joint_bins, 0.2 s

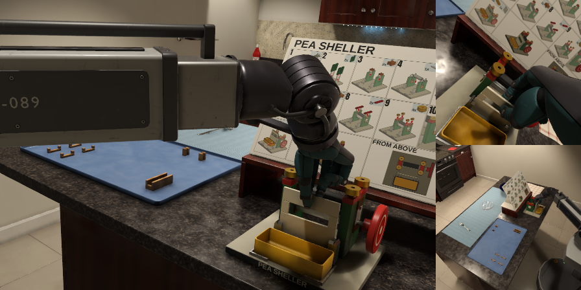R joints 28 93 52 27 -63 -46, 631 -209 114, 3 0 -100, 98 21 3, 3, tips 15 40 121, 23 58 121, 6 57 123, -8 29 71, -16 29 62. Torso joints 702. Base. Camera 88 -541 381, 67 69 -29, 73 -68 7

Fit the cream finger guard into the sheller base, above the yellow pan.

128 128 128 128 128 128 30 128 123 128 128 133 128 128 132 128 129 128 129 128 128 128 128 128 128 128
